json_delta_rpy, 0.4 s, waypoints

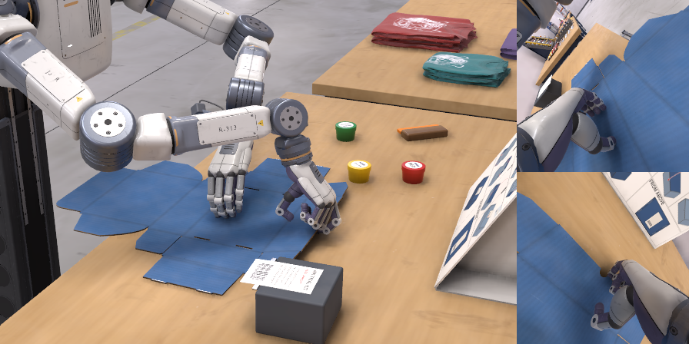R 647 -89 812, -29 -17 -94, 95 10 -31, 29, tips 16 17 106, 16 78 108, 6 44 75, -10 40 67, -21 39 60. L 477 -61 818, 11 -1 -99, -1 100 -2, 54, tips 14 -10 124, 21 -80 125, 4 -80 126, -12 -81 122, -28 -83 109. Base. Camera 1137 -1440 1571, -36 84 -41, 92 39 0

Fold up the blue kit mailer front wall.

{"right": {"position": {"x": -8.9, "y": -3.6, "z": 27.8}, "rotation": {"roll": -2.1, "pitch": -5.3, "yaw": 6.8}, "grip": 0.29, "thumb": {"thumb_x": 0.0, "thumb_y": 0.3, "thumb_z": -0.4}, "index": {"index_x": 0.2, "index_y": -2.2, "index_z": -0.7}, "ring": {"ring_x": 0.0, "ring_y": 0.0, "ring_z": 0.2}, "little": {"little_x": 0.1, "little_y": 0.2, "little_z": -0.5}}, "left": {"position": {"x": 0.1, "y": 3.2, "z": -20.3}, "rotation": {"roll": -0.1, "pitch": 0.5, "yaw": -0.1}, "grip": 0.41, "thumb": {"thumb_x": 0.9, "thumb_y": -5.5, "thumb_z": 0.8}, "index": {"index_x": 0.1, "index_y": -1.2, "index_z": 0.1}, "middle": {"middle_x": 0.0, "middle_y": -0.2, "middle_z": 0.0}, "ring": {"ring_x": 0.0, "ring_y": -0.1, "ring_z": 0.0}, "little": {"little_x": 0.1, "little_y": -0.2, "little_z": 0.0}}}
